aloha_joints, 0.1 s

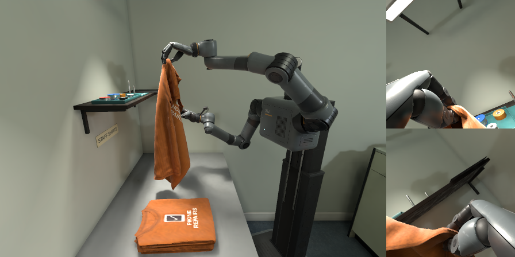R joints 5 18 -3 121 -35 -40 120, 619 -307 468, 95 31 -7, 32 -90 29, 0, tips 16 39 124, 24 53 125, 6 51 126, -13 48 121. L joints 133 31 -94 70 57 -55 89, 681 -150 780, 69 -21 -69, -70 0 -71, 0, tips 16 -38 124, 24 -52 125, 6 -53 126, -13 -47 121. Torso joints 761. Base. Camera 808 785 722, -26 -92 -29, -96 27 -2
[2.316, 0.535, -1.632, 1.228, 1.001, -0.962, 1.553, 0.00, 0.016, -0.038, 0.124, 0.024, -0.052, 0.125, 0.006, -0.053, 0.126, -0.013, -0.047, 0.121, 0.086, 0.320, -0.061, 2.107, -0.617, -0.699, 2.092, 0.00, 0.016, 0.039, 0.124, 0.024, 0.053, 0.125, 0.006, 0.051, 0.126, -0.013, 0.048, 0.121, 0.761, 0.000, 0.000, 0.000]

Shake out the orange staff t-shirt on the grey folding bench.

[2.316, 0.551, -1.646, 1.252, 0.981, -0.942, 1.570, 0.00, 0.021, -0.069, 0.110, 0.023, -0.033, 0.117, 0.006, -0.043, 0.121, -0.012, -0.047, 0.121, 0.095, 0.408, -0.012, 2.104, -0.576, -0.693, 2.027, 0.00, 0.020, 0.069, 0.110, 0.023, 0.037, 0.118, 0.006, 0.040, 0.121, -0.013, 0.048, 0.121, 0.760, 0.000, 0.000, 0.000]
